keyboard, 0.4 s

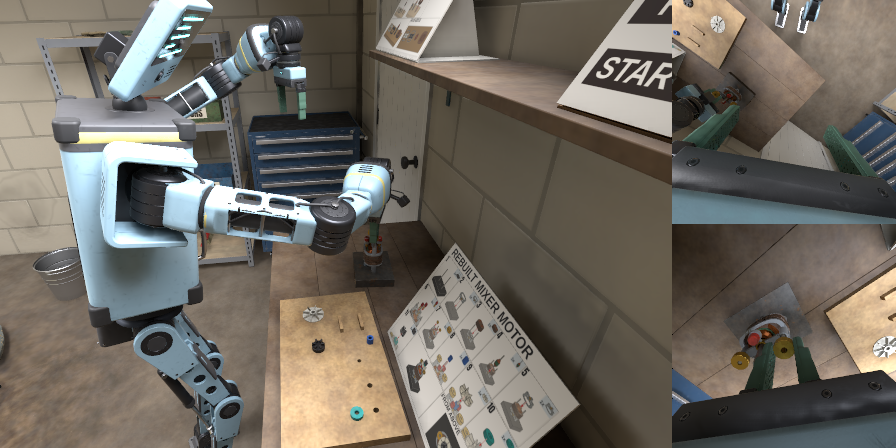R 102 569 959, 0 100 0, -26 0 -97, 24. L -132 230 1106, 0 100 0, -54 0 84, 110. Base. Camera 1547, -1 48 88, 100 2 0

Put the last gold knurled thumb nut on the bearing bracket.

R> d2 f9 x12
